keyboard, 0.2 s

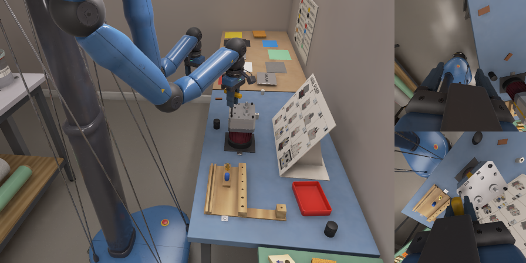R 127 583 1002, 0 100 1, 65 -1 76, 19. L -27 647 1369, 0 100 0, 83 0 -56, 77. Base. Camera 1650, -2 59 81, 100 3 0

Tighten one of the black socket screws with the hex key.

R> e25 x19
